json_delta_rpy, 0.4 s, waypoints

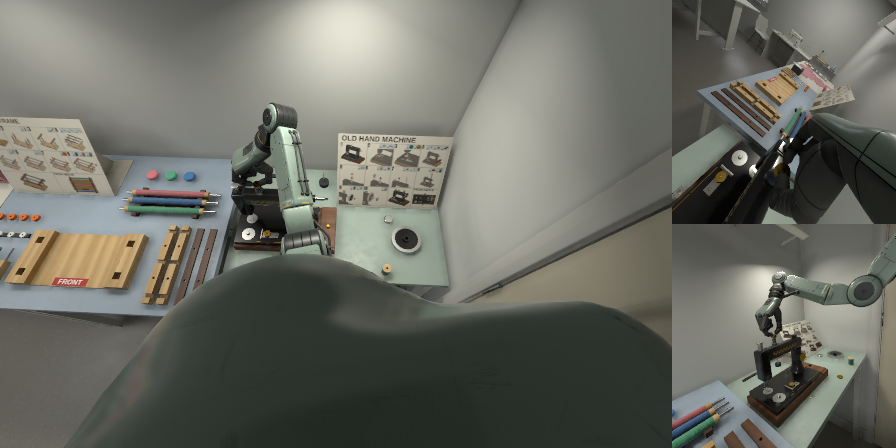R 663 30 275, -2 -1 -100, 31 95 -2, 9, tips 22 36 129, 24 73 131, 8 54 76, -14 52 67. Base. Camera 89 -23 982, 43 -17 -88, -36 -93 0

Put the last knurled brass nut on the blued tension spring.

{"arm": {"position": {"x": -1.0, "y": -0.2, "z": -3.2}, "rotation": {"roll": 0.7, "pitch": -0.7, "yaw": -19.1}, "grip": 0.00, "thumb": {"thumb_x": 0.8, "thumb_y": 5.8, "thumb_z": -2.9}, "index": {"index_x": 1.1, "index_y": -7.2, "index_z": -3.7}, "middle": {"middle_x": 0.0, "middle_y": 0.0, "middle_z": -0.1}, "ring": {"ring_x": 0.0, "ring_y": -0.9, "ring_z": 0.6}}, "base": {"forward": -0.6, "left": 0.0, "turn_left": 0.0}}
